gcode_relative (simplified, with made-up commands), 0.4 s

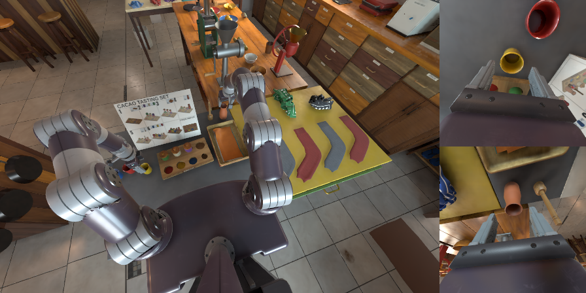R 661 -260 166, 33 0 -94, 1 100 0, 69. L 429 303 87, 1 0 -100, 100 8 1, 73. Base. Camera 7 -19 845, 47 -15 -87, -30 -96 0

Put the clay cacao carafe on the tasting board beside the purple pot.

T1 G91 G1 X11.4 Y0.3 Z-18.4
